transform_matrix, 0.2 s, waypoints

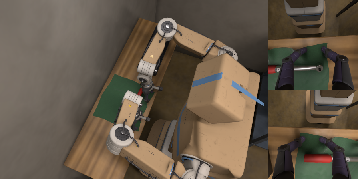R 308 -131 16, -17 0 -99, 1 100 0, 39, tips 0 -31 146, 0 25 146. L 312 48 16, -18 0 -98, 1 100 0, 40, tips 0 31 146, 0 -25 146. Base. Camera 198 368 1179, 17 -39 -90, -93 -38 -1
right matrix: -0.985 0.006 -0.172 0.308 0.006 1.000 0.001 -0.131 0.172 0.000 -0.985 0.016; gripper: 0.039; thumb: 0.000 -0.031 0.146; index: 0.000 0.025 0.146
left matrix: -0.984 0.008 -0.176 0.312 0.008 1.000 0.005 0.048 0.176 0.003 -0.984 0.016; gripper: 0.040; thumb: 0.000 0.031 0.146; index: 0.000 -0.025 0.146
base: 0.000 0.000 0.000

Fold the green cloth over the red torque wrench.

right matrix: -0.985 0.007 -0.173 0.308 0.006 1.000 0.009 -0.130 0.173 0.008 -0.985 0.013; gripper: 0.023; thumb: 0.000 -0.026 0.146; index: 0.000 0.021 0.147
left matrix: -0.984 0.010 -0.176 0.311 0.011 1.000 -0.005 0.047 0.176 -0.007 -0.984 0.013; gripper: 0.031; thumb: 0.000 0.025 0.146; index: 0.000 -0.021 0.147
